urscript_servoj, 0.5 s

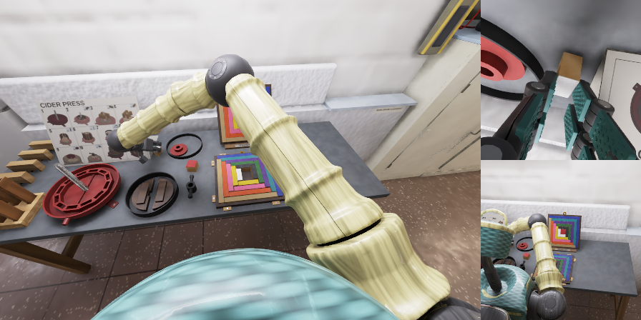R joints 108 -17 55 76 -106 -66 -68, 813 328 765, 66 -13 -74, 20 98 0, 21. Torso joints 499. Base. Camera 130 -10 1347, 68 -9 -73, -13 -99 0
servoj([1.8812, -0.2928, 0.9561, 1.3196, -1.8477, -1.1560, -1.1841])
rq_move(208)
set_torso([0.499])
set_base([0.000, 0.000, 0.0000])

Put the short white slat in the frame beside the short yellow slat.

servoj([1.9817, -0.2225, 1.0004, 1.4508, -1.7278, -1.3426, -1.0063])
rq_move(224)
set_base([0.000, 0.000, 0.0002])
